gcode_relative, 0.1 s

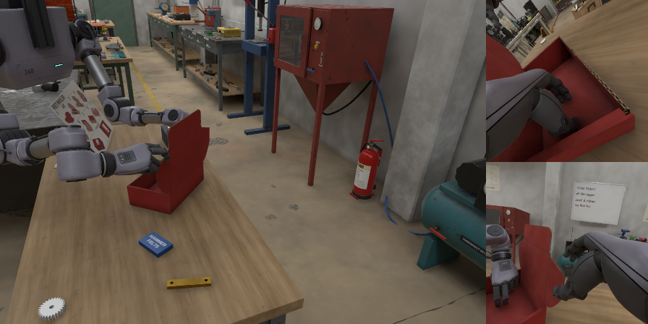R 657 -169 1001, 1 73 -68, 71 48 52, 62, tips 15 8 125, 24 85 125, 5 85 125, -11 40 66, -27 38 59. L 558 68 797, 1 -1 -100, -7 100 -1, 39, tips 19 -20 123, 23 -72 125, 5 -75 125, -11 -40 64, -27 -37 59. Base. Camera 1231 -862 1447, -35 82 -45, 92 39 1

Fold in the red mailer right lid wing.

T1 G91 G1 X11.0 Y-5.7 Z-7.5 A3.4 B5.2 C-4.2 S61.7
T2 G91 G1 X0.0 Y0.0 Z0.0 A0.0 B0.0 C0.0 S41.9
